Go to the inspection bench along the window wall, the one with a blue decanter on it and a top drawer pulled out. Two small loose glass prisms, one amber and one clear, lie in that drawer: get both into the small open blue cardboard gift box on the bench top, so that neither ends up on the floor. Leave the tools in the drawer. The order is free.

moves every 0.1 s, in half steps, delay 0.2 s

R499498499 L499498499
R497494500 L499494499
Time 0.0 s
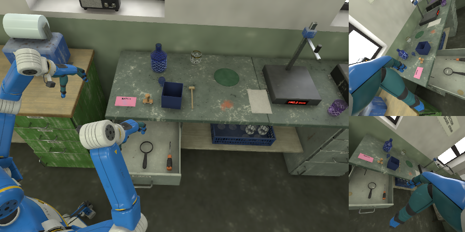C554 R469681349500600500557500582096t515488623i521606624m504606625e475696280 L404684414500600500443500418096t515512623i521394624m504394625e333695400

R497488500e500490503 L497488497e500492500
R496478499e501480501 L496478499e499482501
R497468497e501470499 L496468499e500470503
R497458497e500462500 L496458499e501462501
R497450497e499456504 L497450497e503454497
R496442499e496450507 L499442499e506450494
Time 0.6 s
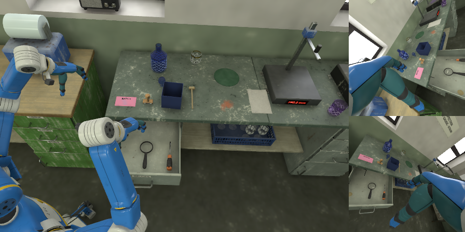C554 R469677349500600500557500582096t515488623i521606624m504606625e474692280 L404680415500600500443500418096t515512623i521394624m504394625e333692400

R496444499e497450506 L499444499e507450496
R499446499e499452504 L499448499e504452499
R499450499e500454503 L496452499e500456500
R499450499e499454501 L496452499e500456500
R496456499e500458500 L496454499e501458501
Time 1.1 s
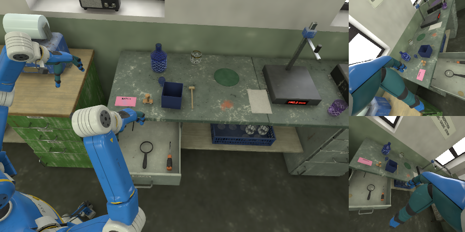C554 R469663349500600500557500582096t515488623i521606624m504606625e474678281 L404666414500600500443500418096t515512623i521394624m504394625e334677399

R496454499e501458501 L499454499e503456500
R497456497e501458501 L499456499e501458501
R499454499e501458501 L499456499e500458503
R499454499e501456501 L496454499e500456503
R497450500e499454501 L496450499e500454500
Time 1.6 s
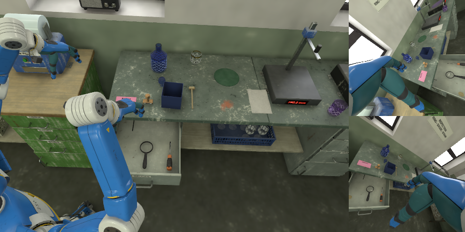C554 R469652349500600500557500582096t515488623i521606624m504606625e474667280 L404655414500600500443500418096t515512623i521394624m504394625e333666399

R496452499e500454500 L496452499e500456500
R496452499e499456501 L497452497e503456500
R497452497e500456503 L499452499e503456500
R499454499e501458501 L499454499e501458501
R497452497e501456501 L499452499e501456501
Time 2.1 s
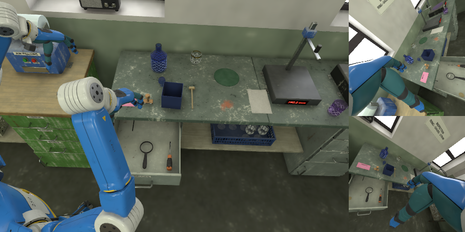C554 R469641349500600500557500582096t515488623i521606624m504606625e474655281 L404643414500600500443500418096t515512623i521394624m504394625e334655399

R496450499e499454501 L496450499e500454500
R496452499e499454501 L496452499e500456500
R496454499e501458501 L496456499e500458503
R497452497e501456501 L497454497e501456501
R499452499e501456501 L499452499e501456501
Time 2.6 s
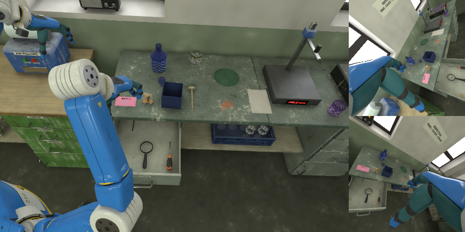C554 R469629349500600500557500582096t515488623i521606624m504606625e474644280 L404632414500600500443500418096t515512623i521394624m504394625e333643399

R499456499e501458499 L499456499e500458503
R497462497e504460496 L496462499e497462506
R496470499e504468496 L496470499e496470507
R497480500 L496480499e499482504
hold
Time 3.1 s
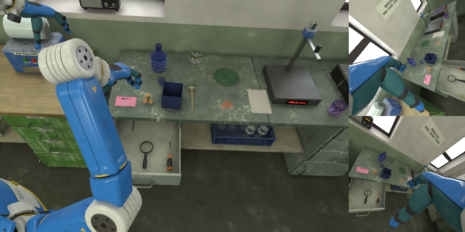C554 R470620349500600500557500582096t515488623i521606624m504606625e474635280 L404623414500600500443500418096t515512623i521394624m504394625e333635399

hold
hold
hold
hold
hold
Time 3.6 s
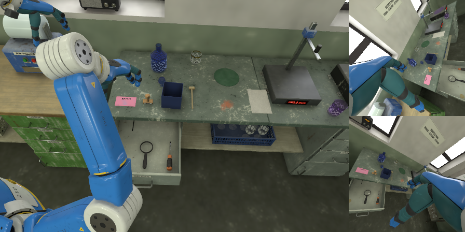C554 R470618349500600500557500582096t515488623i521606624m504606625e475633280 L404621415500600500443500418096t515512623i521394624m504394625e333632400

B502497500
B506491500
L501498499 B512483500
B517475501
R517504494 B523468501
R520504491 B527461501
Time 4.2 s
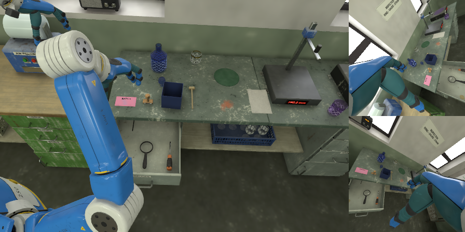C554 R471617350501600500557500582096t515488623i521606624m504606625e479632280 L405620415501600500443500418096t515512623i521394624m504394625e337632400

B532455501
B535449501
B538446501
B540443501
B541442501
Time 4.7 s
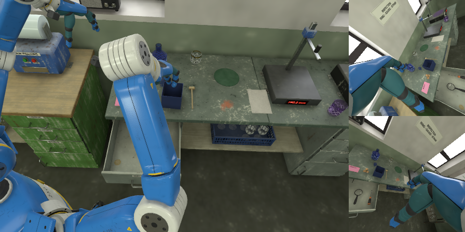C554 R502618350500600500557500582096t515488623i521606624m504606625e512633280 L436621415500600500443500418096t515512623i521394624m504394625e370632400

B541441501
B541442501
B540444501
B538446501
B535450501
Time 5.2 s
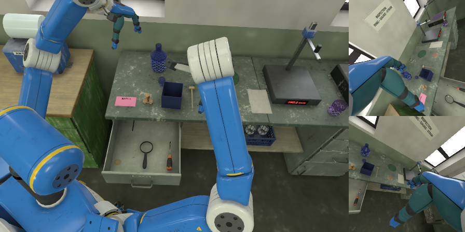C554 R539618351500600500557500582096t515488623i521606624m504606625e548633281 L473621415500600500443500418096t515512623i521394624m504394625e406632400

B531456501
B527462500
B522469500
B516476500
B511484501
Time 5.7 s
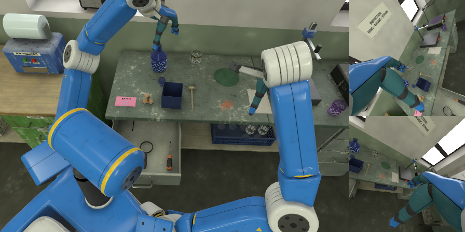C554 R567618351499600500556500583096t515488623i521606624m504606625e571632282 L501621415499600500444500417096t515512623i521394624m504394625e428632400

B505492500
hold
hold
hold
hold
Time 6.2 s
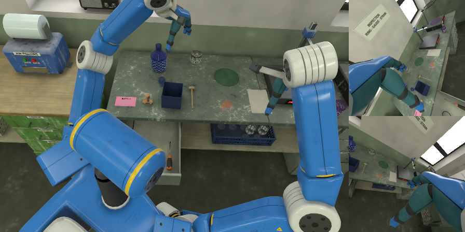C554 R575618351500600500556500583096t515488623i521606624m504606625e580632282 L508621416500600500444500417096t515512623i521394624m504394625e436633401

hold
hold
hold
hold
hold
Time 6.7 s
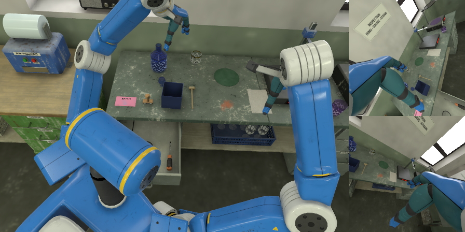C554 R575618351500600500556500583096t515488623i521606624m504606625e580633281 L508621416500600500444500417096t515512623i521394624m504394625e437632400

hold
hold
Li499500500m500513500
R499498499 Li496500500m500539491
Li495500500m501556468
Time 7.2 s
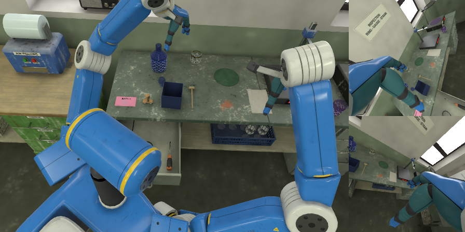C554 R574618351500600500556500583096t515488623i521606624m504606625e580633281 L508621416500600500444500417096t515512623i521394624m504394625e437632400

Li496500500m502545454
Lm502521461
Lm501505480
hold
hold
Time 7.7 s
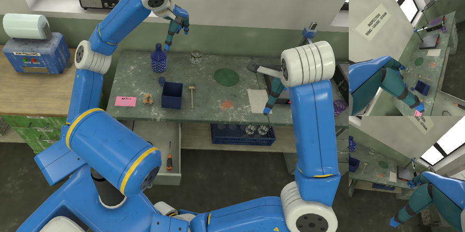C554 R574618351500600500556500583096t515488623i521606624m504606625e580633281 L508621416500600500444500417072t515512623i516395624m506456581e437632400

L491520497500496503500t500491501i499514501
L483544497501492504500t500488501i499517499e468512513
L474568498502488507500t500487500i500514495e444510512
L467582496500486508500t500489496i500512485e431502505
L463596495499482510500t500489490i500504493e428502503
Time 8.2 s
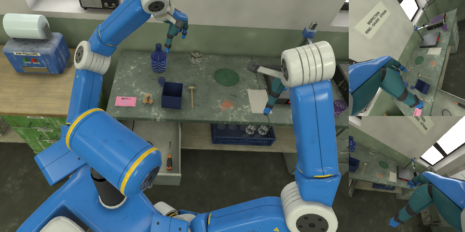C554 R575618351500600500556500583096t515488623i521606624m504606625e580633281 L506627416498600501447499415054t515502624i515410624m506456575e431634402

L462604494500480511500t500490485i500503492e431498497
L462608494500480511500t500492495i500503498m500500499e439494491
L465610494500482511500t500489501i502513493m500500497e450500494
L465608496497482511500t500500497i500501498m500500499e465514505
L465610496497482511500t500497496i500501501e478526512
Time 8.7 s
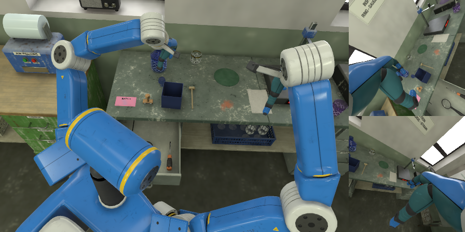C554 R574618351500600500556500583096t515488623i521606624m504606625e580633281 L497652414488599500461495408032t515486613i515421611m506456574e415634401

L465610496497480511500t500504495i499494501m500500502e483528514
L465610496497480511500m500500501
L465608496499482510500
L465610494499482510500
L465612494497482511500
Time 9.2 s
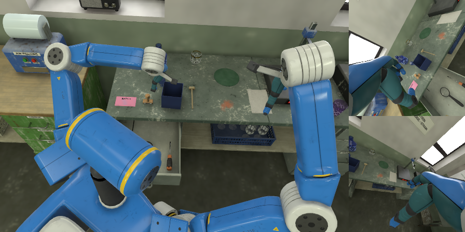C554 R574618351500600500556500583096t515488623i521606624m504606625e580633281 L489681414479598496477491403032t516485609i515421610m506456574e410640405

L466610495497482511500
L466610495497482511500e507534518
L466610495496482510500e509534517
L466610495497482509500
L465610494497482509500
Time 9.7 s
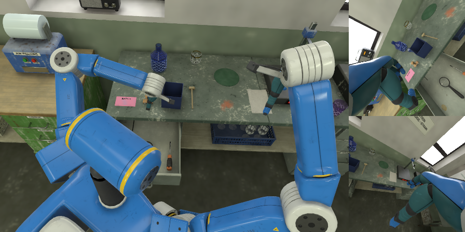C554 R574618351500600500556500583096t515488623i521606624m504606625e580633281 L480709412471595490494487401033t516486609i515420610m506456574e411649409

L465610494499482507500
L464610491497484506500
L463608489499484504500e510550515
L460608489501486504500e512550514
L460606487503486503500
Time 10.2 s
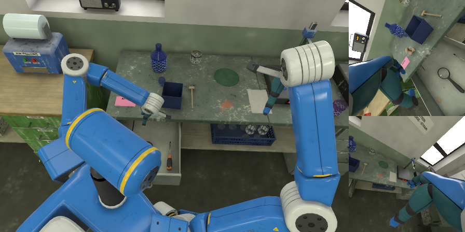C554 R574618351500600500556500583096t515488623i521606624m504606625e580633281 L471738411467593482510485402033t516486609i515420610m506456574e413662414

L457608484503486500500
L456608482504486499500
L456606482504488499500
L454606481506488500500e506562506
L457604481507488498500
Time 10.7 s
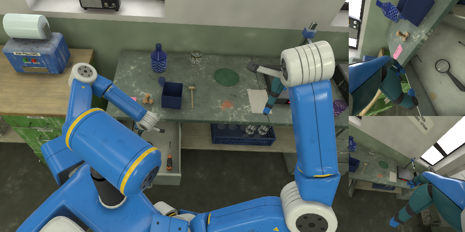C554 R574618351500600500556500583096t515488623i521606624m504606625e580633281 L462763408467592480521487403033t516486609i515420610m506456574e414674416

L456604480508490497500
L456606480508490497500
L456606480507488498500
L456606480507488498500
L456602480508490497500
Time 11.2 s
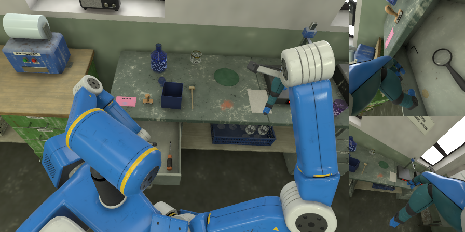C554 R574618351500600500556500583096t515488623i521606624m504606625e580633282 L450793403470594483532493405033t516486609i515420610m506456574e415696416

L456600480508490497500
L463588481506490497500
L469574484504492499500
L476554488504494499500e504540484
L483536492504496499500e507526490
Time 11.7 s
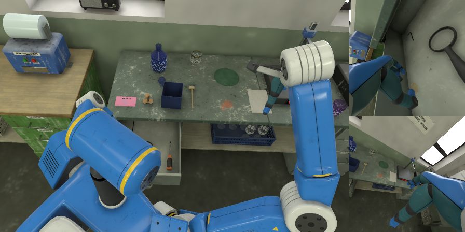C554 R574618351500600500556500583096t515488623i521606624m504606625e580633282 L441818398473595485540497409033t516486609i515420610m506456574e413714411

L493518496
L497506497
hold
hold
hold
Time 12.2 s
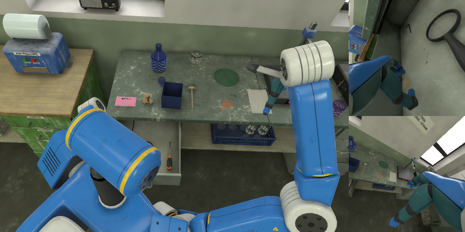C554 R574618351500600500556500583096t515488623i521606624m504606625e580633282 L438825397474596486543499410033t516486609i515420610m506456574e414717410

hold
L500494497
hold
hold
hold
L486504500501500499500
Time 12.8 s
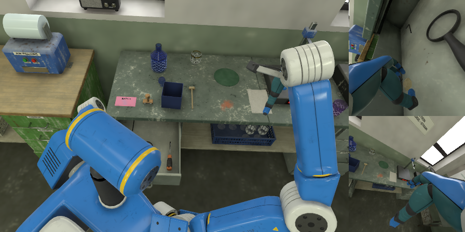C554 R574618351500600500556500583096t515488623i521606624m504606625e580633282 L438824397474596486543499410033t516486609i515420610m506456574e414717410

L472510500
L459516499501498496500
L459516499
L466514501501498496500
L477508500
L489502500
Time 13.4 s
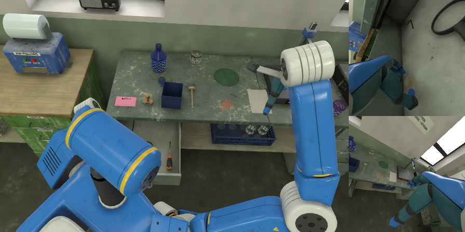C554 R574618351500600500556500583096t515488623i521606624m504606625e580633282 L431828397476596487543498410033t516486609i515420610m506456574e408718408

hold
hold
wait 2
L499500499
L499504499
L499506499
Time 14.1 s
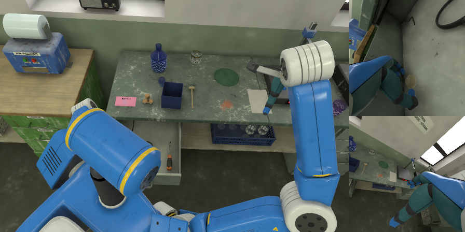C554 R574618351500600500556500583096t515488623i521606624m504606625e580633282 L428829397477596487544499410033t516486609i515420610m506456574e407718408

L501508499
L500508500
L500508500
L499506499
L500508497
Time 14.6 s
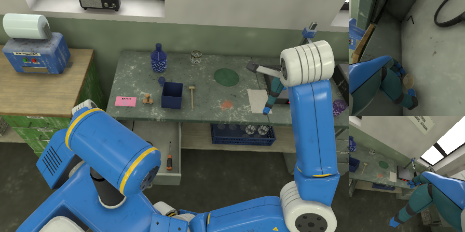C554 R574618351500600500556500583096t515488623i521606624m504606625e580633282 L428831397477596487544499410033t516486609i515420610m506456574e408720408

L500496497
hold
hold
hold
L500498500
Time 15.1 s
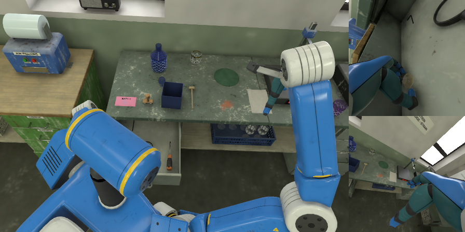C554 R574618351500600500556500583096t515488623i521606624m504606625e580633282 L428832397477596487544499410033t516486609i515420610m506456574e407720407

hold
Lt501495498i501505498
hold
hold
Lt500497499i501505500
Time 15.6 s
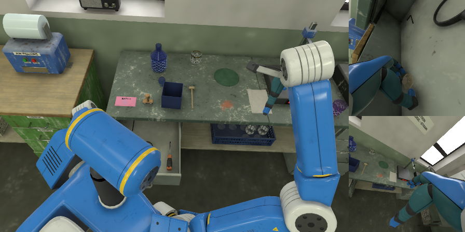C554 R574618351500600500556500583096t515488623i521606624m504606625e580633282 L429832397477596487544499410031t516485608i516422609m506456574e407720407

Lt500496499i500505500
Li500505500
Lt500497500i500505500
Lt500501500i500501499
L499500499t500498499i501503498m500500498
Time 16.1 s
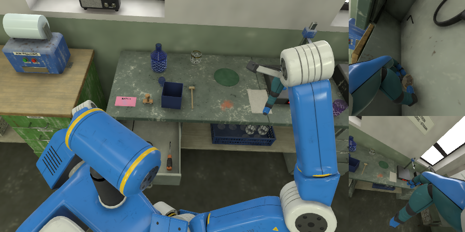C554 R574618351500600500556500583096t515488623i521606624m504606625e580633282 L429832397477596487544499410021t516479606i517429608m506456574e407720407

Lt500495498i501505497m500500497
L499502499i500504499m500500497
Lt501494498i501507499m500500497
Lt500494498m500500497
Lm500500497
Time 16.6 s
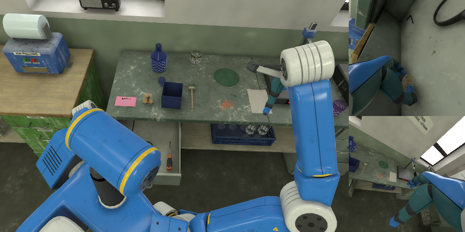C554 R574618351500600500556500583096t515488623i521606624m504606625e580633282 L428832397477596487544499410021t517479607i517430607m506456571e408720407

L497502497499500499500
Lm500500497
hold
Lm500500497
hold
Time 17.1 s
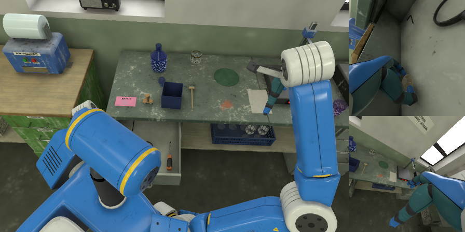C554 R574618351500600500556500583096t515488623i521606624m504606625e580633282 L428832397477597487544498410021t517479607i517430607m506456567e407720407

L499500499m500499498
L500496497
L503488497
L517480500499500501500
L537474502497500503500
